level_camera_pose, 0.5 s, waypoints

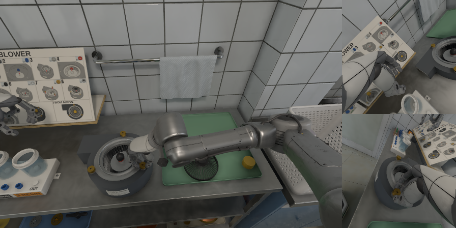R -105 546 308, 1 100 -1, -98 1 22, 16, tips 16 33 134, 26 66 135, 7 65 135, -11 45 62. L -476 385 351, 0 100 0, -25 0 -97, 40, tips 14 -22 134, 25 -79 135, 7 -79 135, -11 -43 71. Base. Camera 663, 0 69 73, 100 0 0
R474636327501600499402501522016t500500500i500500500m500500500r500500500 L381596338500600500475500403040t500500500i500500500m500500500r500500500 B500500500

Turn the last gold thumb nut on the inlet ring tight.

R474636327500600499449501586003t500501500i500500501m500499500r500501499 L381596338500600500475500403041r500499499
